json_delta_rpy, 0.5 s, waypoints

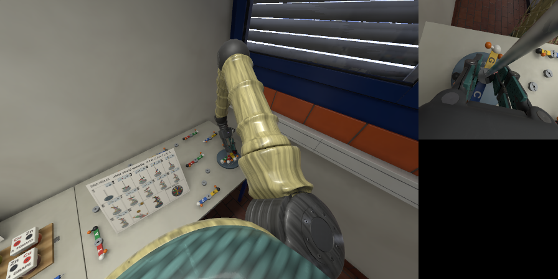R 516 -624 119, -62 13 -77, 21 98 0, 33. Base. Head -42 43. Camera 112 -56 842, 54 -49 -68, -67 -74 0

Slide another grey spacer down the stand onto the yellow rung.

{"arm": {"position": {"x": 0.8, "y": 0.1, "z": -0.7}, "rotation": {"roll": 0.1, "pitch": 0.1, "yaw": 0.0}, "grip": 0.43}}
